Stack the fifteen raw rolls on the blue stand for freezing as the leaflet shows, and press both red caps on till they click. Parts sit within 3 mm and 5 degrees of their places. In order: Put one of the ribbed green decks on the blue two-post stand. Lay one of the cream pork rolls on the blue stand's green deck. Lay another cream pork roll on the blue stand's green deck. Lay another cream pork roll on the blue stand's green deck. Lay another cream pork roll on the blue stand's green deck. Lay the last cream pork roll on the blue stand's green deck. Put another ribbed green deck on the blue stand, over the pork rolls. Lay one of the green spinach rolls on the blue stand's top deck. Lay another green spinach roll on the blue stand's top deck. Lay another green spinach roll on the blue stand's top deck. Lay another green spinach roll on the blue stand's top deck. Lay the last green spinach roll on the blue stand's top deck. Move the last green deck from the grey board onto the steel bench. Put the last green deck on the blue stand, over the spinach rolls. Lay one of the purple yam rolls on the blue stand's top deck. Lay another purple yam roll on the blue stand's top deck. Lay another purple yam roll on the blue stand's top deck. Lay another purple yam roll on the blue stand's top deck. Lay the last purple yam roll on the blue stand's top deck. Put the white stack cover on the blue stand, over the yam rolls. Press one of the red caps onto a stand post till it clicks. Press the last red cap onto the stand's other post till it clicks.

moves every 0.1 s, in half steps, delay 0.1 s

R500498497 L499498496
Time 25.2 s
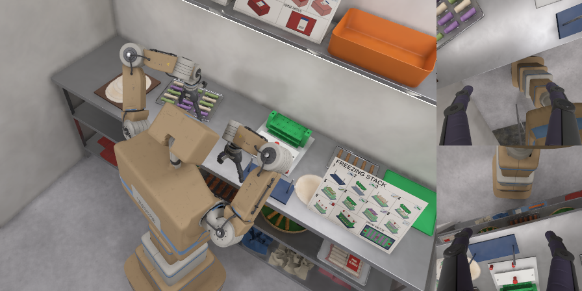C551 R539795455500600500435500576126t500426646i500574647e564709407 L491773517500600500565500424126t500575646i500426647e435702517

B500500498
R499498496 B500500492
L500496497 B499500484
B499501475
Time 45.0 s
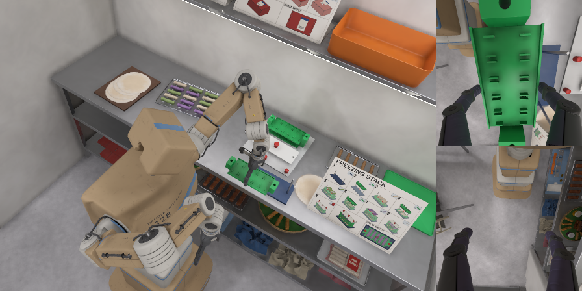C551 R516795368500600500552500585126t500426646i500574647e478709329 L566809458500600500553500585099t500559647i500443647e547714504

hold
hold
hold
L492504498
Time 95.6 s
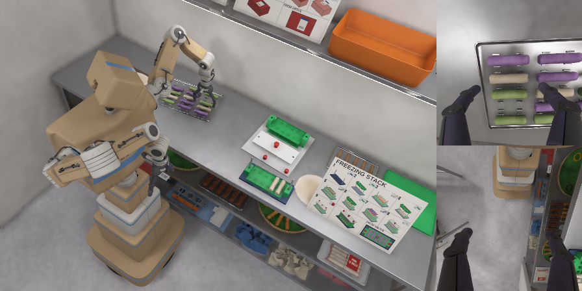C551 R467795435500600500553500585126t500426646i500574647e428709397 L509840603500600500407500537104t500560646i500440647e466734603

L498530496i500503500
L498530499t500501500i500501500
L498526499t500497501i500507501
L497518498t500501500i500502500
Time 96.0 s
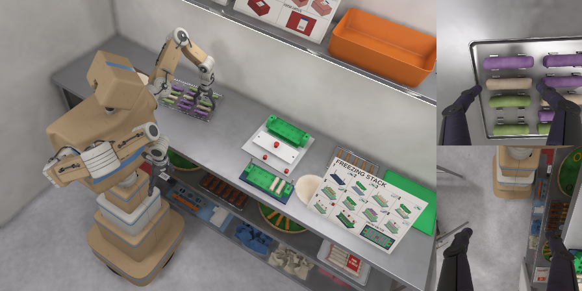C551 R467795435500600500553500585126t500426646i500574647e428709397 L509847603500600500407500537097t500557646i500443647e469738604

R497498498 L497508498t500496500i500507500
Lt500500499i500500499
Lt500495500i500506500
Lt500502500i500497500
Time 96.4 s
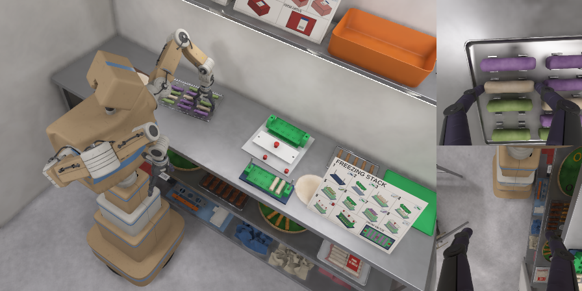C551 R467795435500600500553500585126t500426646i500574647e428709397 L509849603500600500407500537087t500553646i500449647e470739604

Lt500496500i500504500
hold
Lt500495500
Lt500499500i500501500
Lt500496500i500507500
Lt500495500i500508500
L498494499t500494500i500509500
L498482499t500494500i500509500
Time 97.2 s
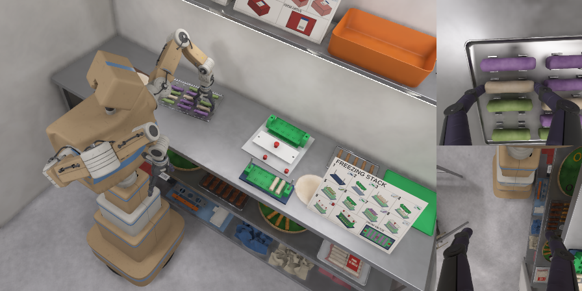C551 R467795435500600500553500585126t500426646i500574647e428709397 L509849603500600500407500537083t500551646i500451647e470739604

L497468501500502500500t500494500
L496444500500512500500t500494500i500509500
L499422497500524500500t500493500
L502408492500542500500
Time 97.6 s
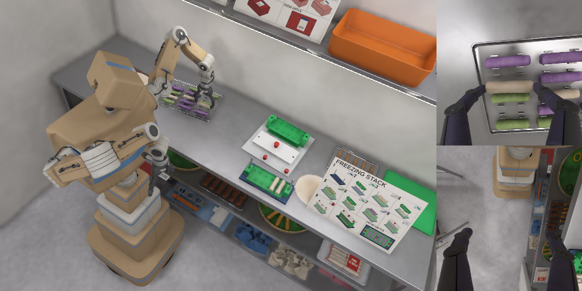C551 R467795435500600500553500585126t500426646i500574647e428709397 L509841603501600500409501542081t500549646i500452647e467735603

L509404480500556500500
L526422455499562502500
L543444430499564502500
L553466417499564502500i500509500
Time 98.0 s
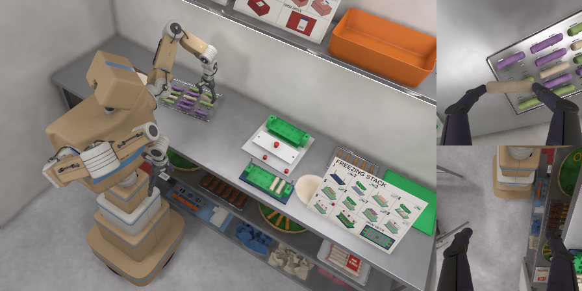C551 R467795435500600500553500585126t500426646i500574647e428709397 L513824596500600500433500574078t500548646i500453647e465725599

L555474414500564500500
L553478413500562500500
L553478413500564500500
L555478414498564499500t500494500i500508499
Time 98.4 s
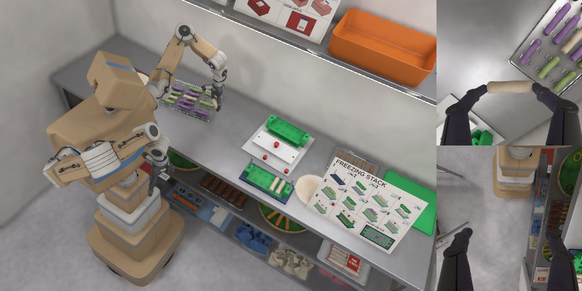C551 R467795435500600500553500585126t500426646i500574647e428709397 L525818578500600501474499597077t500548646i500454647e477725596

L556478412498562499500
L556478412498562499500
L552478415498560499500t500495500i500506500
L548478422498556499500t500496500i500504500
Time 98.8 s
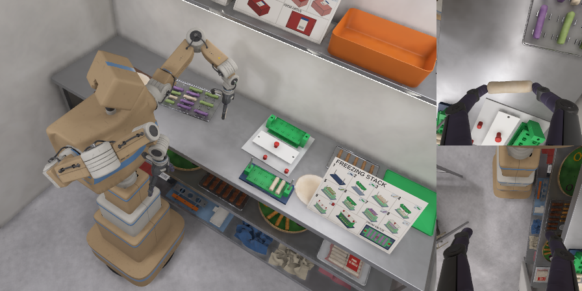C551 R467795435500600500553500585126t500426646i500574647e428709397 L538815560499600501521499598075t500547646i500455647e492726587

L542482432498548499500t500497500i500502500
L530486448497536498500t500498500
L517490466497524498500t500499500i500501500
L507492483
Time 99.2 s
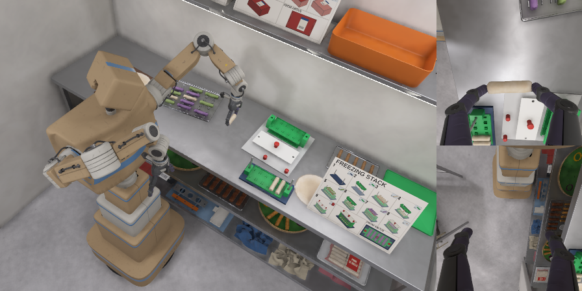C551 R467795435500600500553500585126t500426646i500574647e428709397 L546812547499600500550500586076t500547646i500454647e502720574

Li500501500
hold
Li500502500
Lt500497500i500504500
Li500505500 B502499500
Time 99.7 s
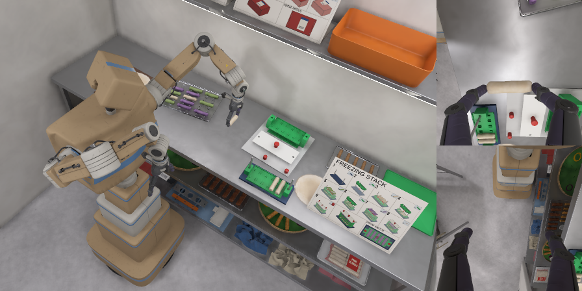C551 R467795435500600500553500585126t500426646i500574647e428709397 L547812546500600500553500585077t500547646i500454647e502720572

Lt500496500i500506500 B507497500
B514494500
Li500505500 B520491500
Lt500497500i500504500 B525490500
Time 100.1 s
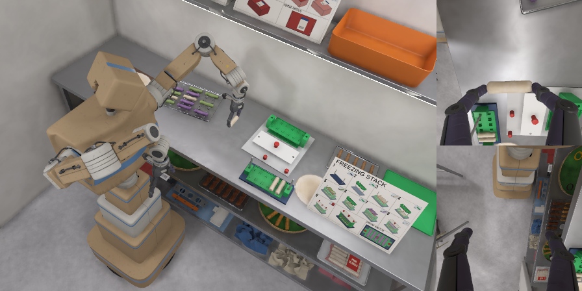C551 R468795433500600500553500585126t500426646i500574647e430709394 L549812543500600499552501585076t500547646i500454647e505720569

Lt500498500 B530487500
Li500503500 B534485500
B539483500
Li500502500 B542483500
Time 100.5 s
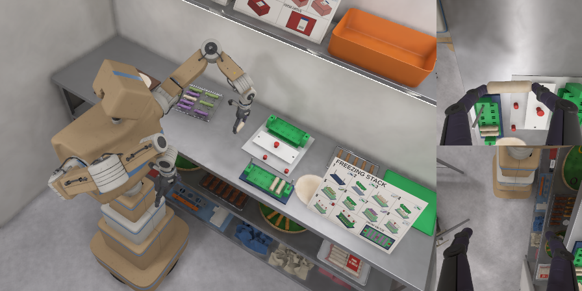C551 R476795422500600500553500585126t500426646i500574647e437709383 L556812532500600500552501585076t500547646i500454647e512720558

B545481500
Li500503500 B546480500
Lt500497500i500505500 B548480500
B548480500
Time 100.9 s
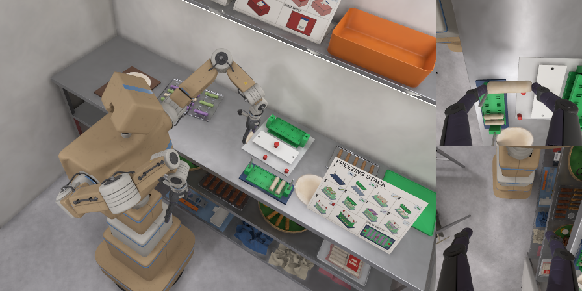C551 R488795405500600500553500585126t500426646i500574647e449709367 L568812516500600500552500585077t500547646i500454647e523720542

B548479500
B545480500
B543482500
Li500504500 B541483500
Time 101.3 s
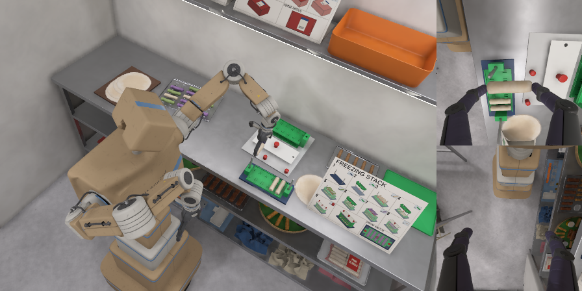C551 R500795387500600500553500585126t500426646i500574647e461709349 L581812498500600500552500585076t500547646i500454647e536720525

B537484500
B533486500
Lt500498500 B529488500
B524490500
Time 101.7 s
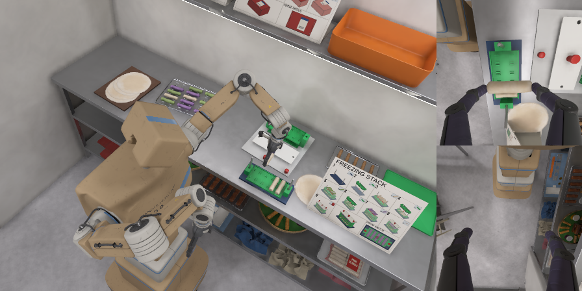C551 R510795373500600500553500585126t500426646i500574647e471709335 L590812484500600500552500585076t500547646i500454647e546720511

B519492500
B513494500
hold
hold
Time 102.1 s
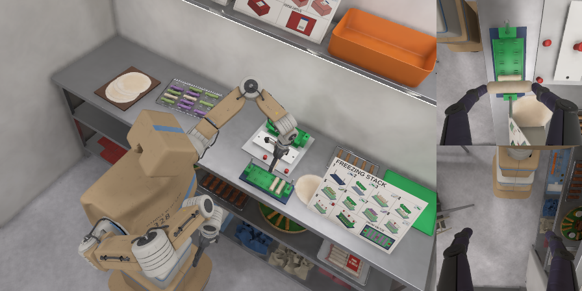C551 R516795366500600500553500585126t500426646i500574647e477709328 L596812476500600500552500585076t500547646i500454647e551720504

hold
hold
hold
hold
